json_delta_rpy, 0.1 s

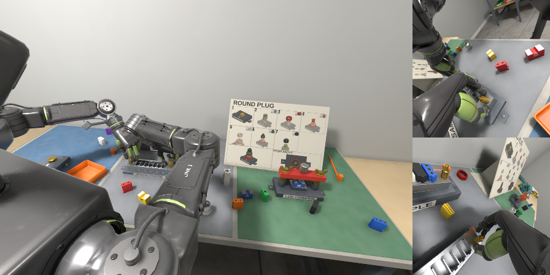R 516 42 946, 0 0 -100, 63 -77 0, 23, tips 14 28 124, 24 66 126, 6 66 125, -10 40 66, -21 39 59. L 471 213 946, 0 0 -100, 19 98 0, 23, tips 15 -28 124, 24 -66 126, 6 -66 125, -10 -41 65, -21 -40 59. Base. Camera -27 -326 1463, 79 31 -52, 37 -93 2

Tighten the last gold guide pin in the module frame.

{"right": {"position": {"x": -0.6, "y": 0.1, "z": 0.4}, "rotation": {"roll": 0.2, "pitch": 0.0, "yaw": 9.4}}, "left": {"position": {"x": 0.2, "y": -0.5, "z": 0.2}, "rotation": {"roll": -0.1, "pitch": 0.1, "yaw": 9.6}, "ring": {"ring_x": 0.0, "ring_y": 1.1, "ring_z": 1.1}, "little": {"little_x": -0.4, "little_y": 1.1, "little_z": 0.8}}}
